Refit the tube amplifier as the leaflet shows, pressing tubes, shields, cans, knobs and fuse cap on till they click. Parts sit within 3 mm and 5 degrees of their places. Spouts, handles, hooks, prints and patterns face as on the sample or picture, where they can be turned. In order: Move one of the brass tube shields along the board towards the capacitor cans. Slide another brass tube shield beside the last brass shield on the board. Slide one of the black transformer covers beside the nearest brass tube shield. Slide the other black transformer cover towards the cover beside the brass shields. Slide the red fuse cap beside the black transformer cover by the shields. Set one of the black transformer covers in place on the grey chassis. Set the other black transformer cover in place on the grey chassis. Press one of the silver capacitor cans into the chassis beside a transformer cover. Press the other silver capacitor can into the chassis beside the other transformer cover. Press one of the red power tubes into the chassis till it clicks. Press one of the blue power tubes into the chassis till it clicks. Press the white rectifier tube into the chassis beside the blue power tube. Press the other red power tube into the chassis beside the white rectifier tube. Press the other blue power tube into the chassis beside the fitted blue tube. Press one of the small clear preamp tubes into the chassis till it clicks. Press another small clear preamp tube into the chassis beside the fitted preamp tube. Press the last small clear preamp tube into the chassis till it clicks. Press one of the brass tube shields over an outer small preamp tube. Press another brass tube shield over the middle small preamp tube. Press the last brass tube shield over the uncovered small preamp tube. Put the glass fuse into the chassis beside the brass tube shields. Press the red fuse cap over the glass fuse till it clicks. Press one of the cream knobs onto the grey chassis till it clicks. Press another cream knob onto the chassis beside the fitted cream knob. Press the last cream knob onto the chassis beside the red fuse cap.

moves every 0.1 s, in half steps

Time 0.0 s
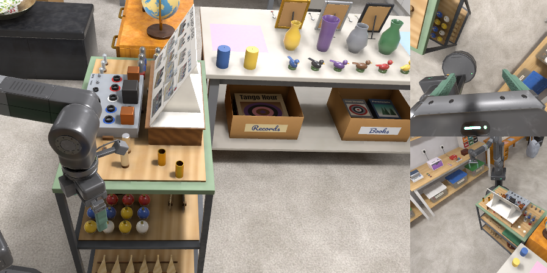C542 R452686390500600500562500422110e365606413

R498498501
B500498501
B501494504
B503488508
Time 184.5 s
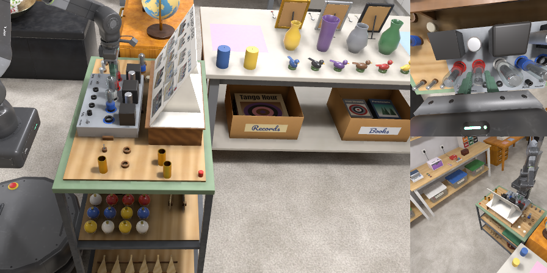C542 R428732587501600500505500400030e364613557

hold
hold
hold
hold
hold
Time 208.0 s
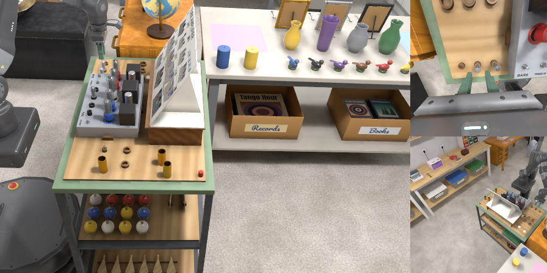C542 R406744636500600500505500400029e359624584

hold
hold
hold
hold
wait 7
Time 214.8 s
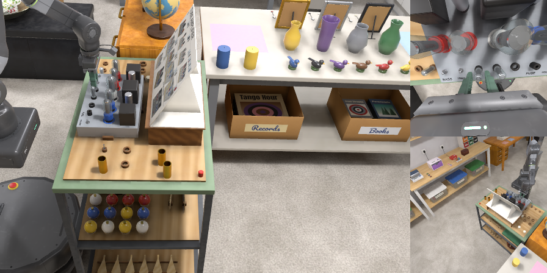C542 R409740581500600500506500400028e356610554

hold
hold
hold
R499482498
R500462500
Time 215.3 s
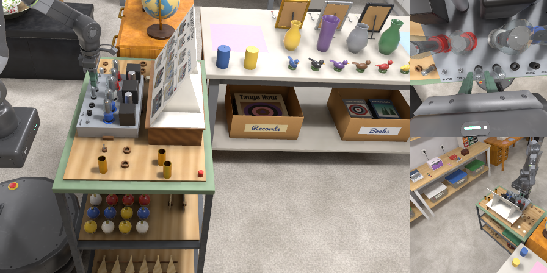C542 R410738582500600500506500400026e356610553

R498436505
R497426517
R494452547
R495492578500500500503
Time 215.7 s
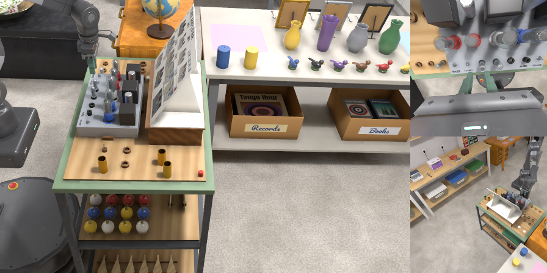C542 R409726586500600500506500400026e349607549

R494524594
R493538592
R492544590
R492544590
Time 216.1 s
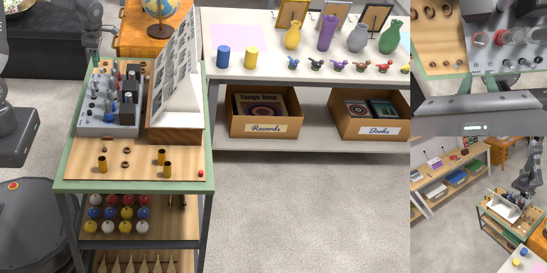C542 R408732604500600499506499400029e355612562

R492542586
R494540576
R496538548
R497532521
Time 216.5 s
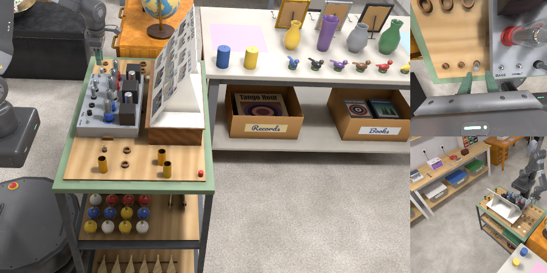C542 R407742622500600499506499400029e359619575

R498518505
hold
R499500498
hold
hold
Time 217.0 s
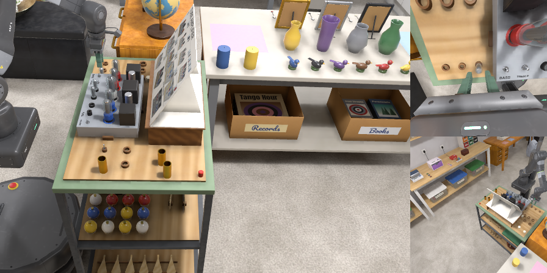C542 R406744623500600500506500400029e359620577

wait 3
R498510496
R500522496
R501530497
R499532498
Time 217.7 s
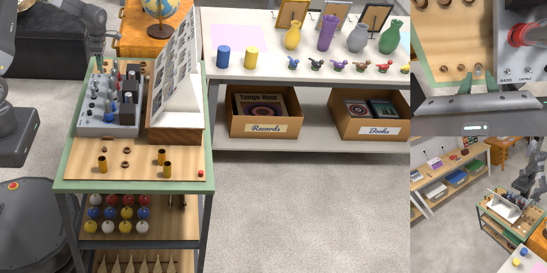C542 R407748623500600500506500400029e361621579

R499528498
R499522498
R499512498
hold
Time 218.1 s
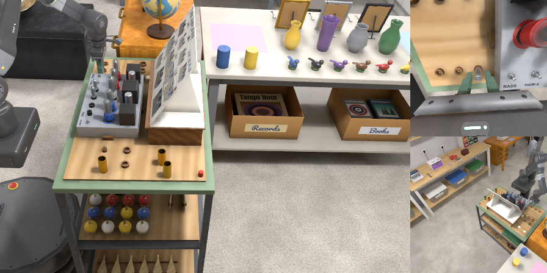C542 R406753622500600500506500400029e363624582

hold
R499498498500502500478
hold
hold
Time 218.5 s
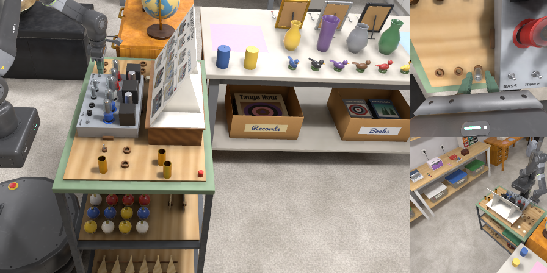C542 R406753622500600500505500400029e363624582

hold
hold
R499500498
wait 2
R499480498
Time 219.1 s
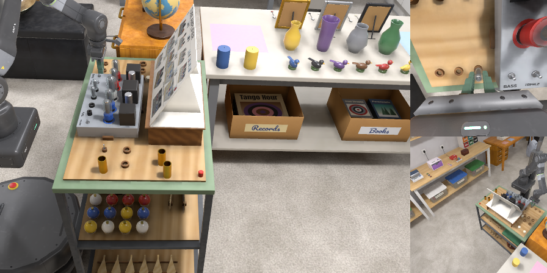C542 R406753622500600500505500400018e363624582

R499456498
R500426491
R500412478
R501414451
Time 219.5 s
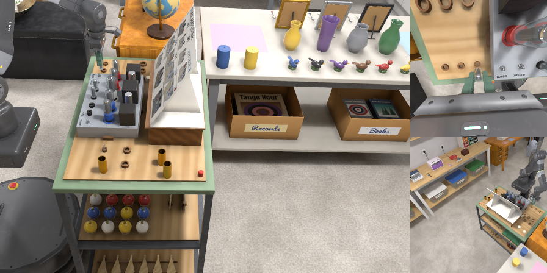C542 R407740621500600500505500400018e358618574

R503430423
R505446404
R506460397
R505464394
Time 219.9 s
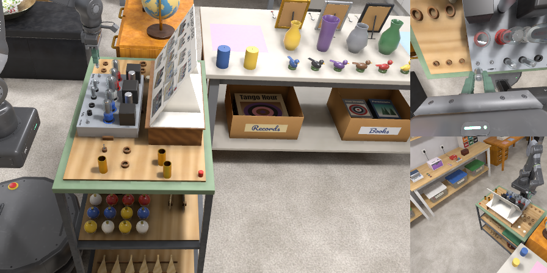C542 R408728602500600501505501400018e352610557

R506464393
R506464393
R506466393499500498500
R505466394
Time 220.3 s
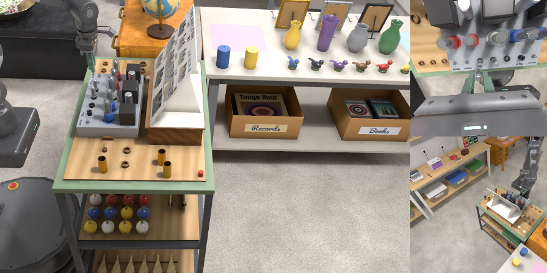C542 R409720580500600501505501400018e345606543

R506470395
R506494402
R507524412
R505562445
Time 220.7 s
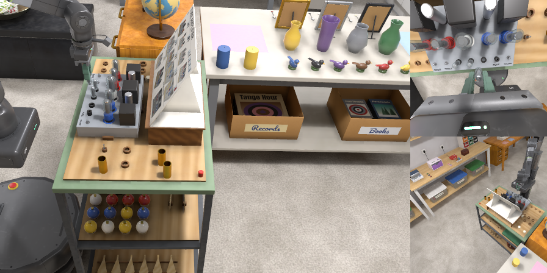C542 R410719559500600501505501400018e340605535

R502584477
R501578497
R500554500
R500526500
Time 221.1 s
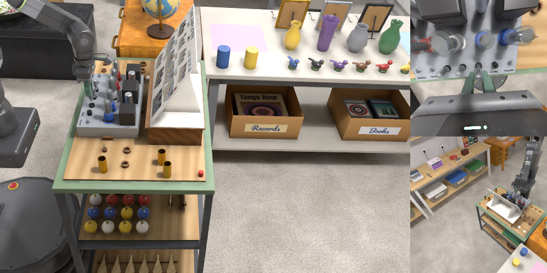C542 R411734556500600500505500400018e351607541

hold
hold
hold
hold
hold
hold
R500500500
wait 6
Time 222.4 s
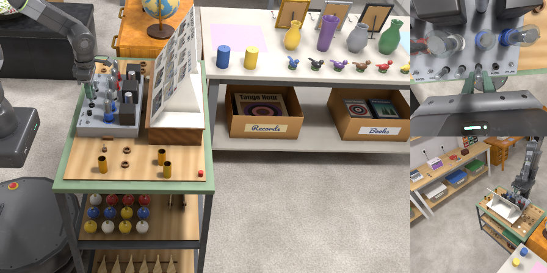C542 R411735556500600500505500400018e352607542

R498508501
R499518498
R499524498
R499524498
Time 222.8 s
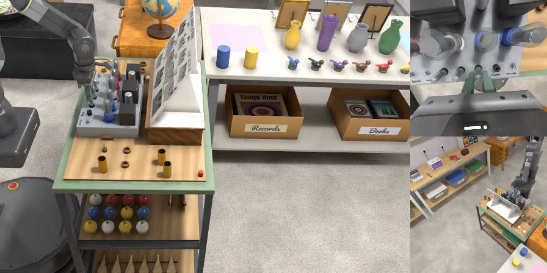C542 R411739556500600500505500400018e354608543

R500524500
R497526499
hold
R497528499499500503500
hold
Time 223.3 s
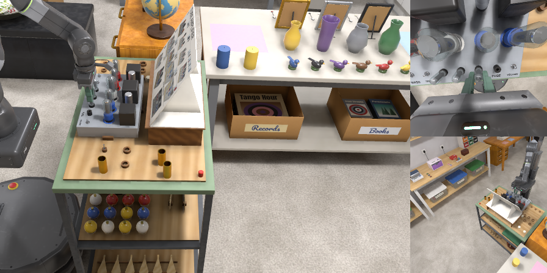C542 R411740557501600500505500400019e356608544

hold
R497514499
R497502499501500502510
R497500499501500502508
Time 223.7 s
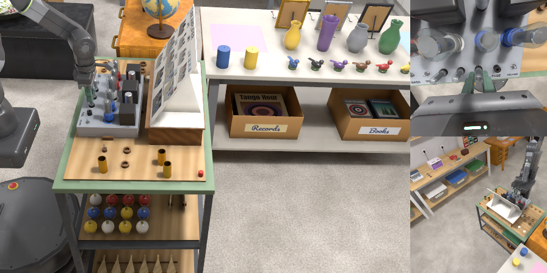C542 R411740557501600500505500400018e355608543

hold
hold
hold
hold
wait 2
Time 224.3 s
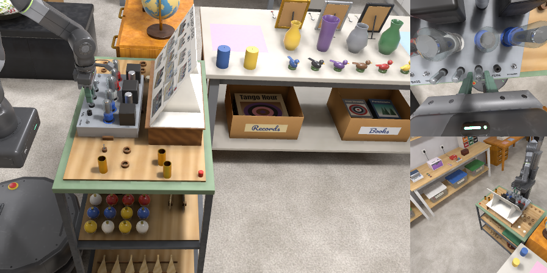C542 R411740557500600500505500400026e355608544

R500480500
R501458497
R505436482
R511430462
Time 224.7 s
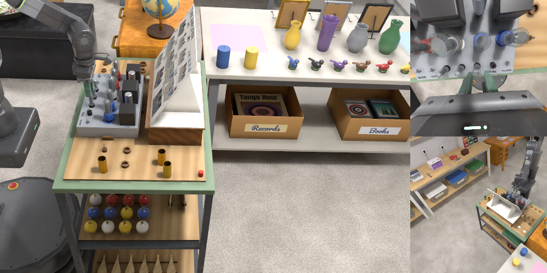C542 R412730554500600500505500400026e349606540

R520456435
R528492411498500501511
R534516400
R534524400
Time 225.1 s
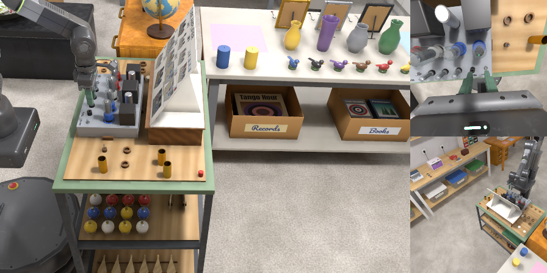C542 R418728536499600500505500400036e349606535

R531526399
R531524399499498498500
R533524398
R533526398
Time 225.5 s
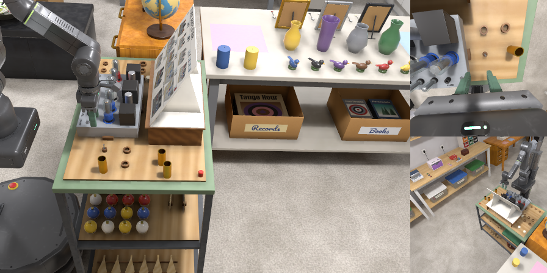C542 R425733514500600501506501400037e360608530

R534526400
R532526400
R531526403
R528526411
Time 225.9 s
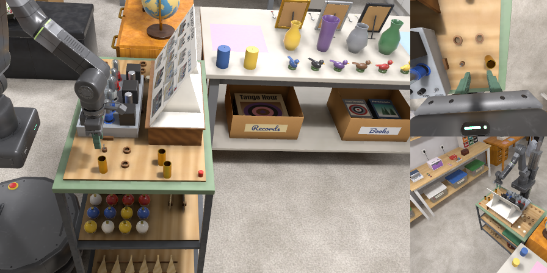C542 R432738494500600501506501400037e372613522

R518528440
R508530470
R502520490
hold
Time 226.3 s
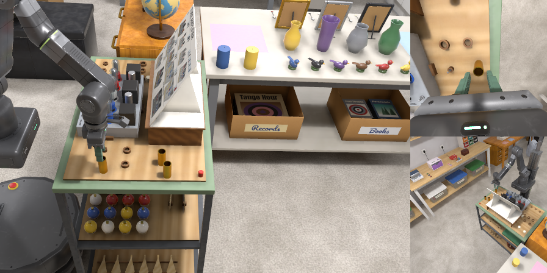C542 R434743487500600500506500400037e379616517

hold
R498498501500500500500
hold
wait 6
R497498504
